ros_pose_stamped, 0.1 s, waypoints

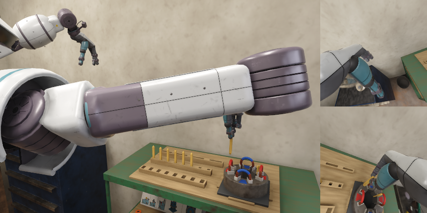R 690 -621 247, 4 0 -100, 90 -43 4, 0, tips 21 43 152, 24 69 155, 9 56 79. L 771 179 592, 0 0 -100, -100 0 0, 119, tips 21 14 152, 30 -130 154, 6 -130 154. Base. Camera -310 -596 582, 93 30 -20, 30 -95 -3
right_pose: {position: {x: 0.6897, y: -0.6209, z: 0.2466}, orientation: {x: 0.844, y: 0.536, z: 0.015, w: 0.012}}
right_gripper: {position: 0.0000}
right_thumb: {thumb_x: 0.0214, thumb_y: 0.0430, thumb_z: 0.1523}
right_index: {index_x: 0.0245, index_y: 0.0685, index_z: 0.1551}
right_middle: {middle_x: 0.0089, middle_y: 0.0557, middle_z: 0.0788}
left_pose: {position: {x: 0.7709, y: 0.1788, z: 0.5923}, orientation: {x: -0.707, y: 0.707, z: -0.001, w: 0.001}}
left_gripper: {position: 0.1190}
left_thumb: {thumb_x: 0.0215, thumb_y: 0.0136, thumb_z: 0.1519}
left_index: {index_x: 0.0299, index_y: -0.1296, index_z: 0.1536}
left_middle: {middle_x: 0.0058, middle_y: -0.1301, middle_z: 0.1545}
base: {forward: 0.0000, left: 0.0000, turn_left: 0.000}

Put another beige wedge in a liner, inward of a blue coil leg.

right_pose: {position: {x: 0.6877, y: -0.6356, z: 0.2489}, orientation: {x: 0.805, y: 0.593, z: 0.020, w: 0.014}}
right_gripper: {position: 0.0005}
right_thumb: {thumb_x: 0.0224, thumb_y: 0.0503, thumb_z: 0.1501}
right_index: {index_x: 0.0255, index_y: 0.0597, index_z: 0.1521}
right_middle: {middle_x: 0.0089, middle_y: 0.0558, middle_z: 0.0784}
left_pose: {position: {x: 0.7709, y: 0.1794, z: 0.5922}, orientation: {x: -0.707, y: 0.707, z: 0.000, w: 0.000}}
base: {forward: 0.0005, left: -0.0003, turn_left: 0.000}
